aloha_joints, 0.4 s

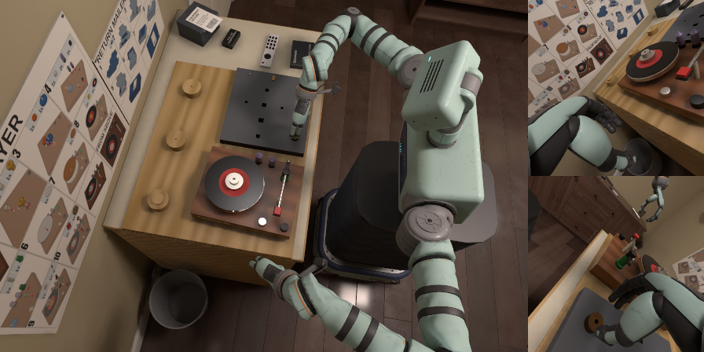R joints 68 65 -42 128 110 -78 22, 427 -95 95, 0 1 -100, 26 97 1, 34, tips 13 16 104, 20 63 105, 6 63 105. L joints 99 118 -82 122 125 -54 21, 457 358 163, -4 -13 -99, -94 33 0, 38, tips 12 -14 104, 18 -64 105, 3 -65 105. Torso joints 147. Base. Camera 488 503 1095, 2 -39 -92, -99 -15 4
[1.722, 2.063, -1.438, 2.137, 2.184, -0.941, 0.366, 0.47, 0.012, -0.014, 0.104, 0.018, -0.064, 0.105, 0.003, -0.065, 0.105, 1.188, 1.130, -0.725, 2.241, 1.912, -1.364, 0.385, 0.42, 0.013, 0.016, 0.104, 0.020, 0.063, 0.105, 0.006, 0.063, 0.105, 0.147, 0.000, 0.000, 0.000]

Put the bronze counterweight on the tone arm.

[1.722, 2.063, -1.438, 2.137, 2.183, -0.941, 0.366, 0.47, 0.012, -0.014, 0.104, 0.018, -0.064, 0.105, 0.003, -0.065, 0.105, 1.170, 1.115, -0.736, 2.232, 1.880, -1.356, 0.373, 0.43, 0.013, 0.016, 0.104, 0.020, 0.062, 0.105, 0.006, 0.063, 0.105, 0.147, 0.000, 0.000, 0.000]
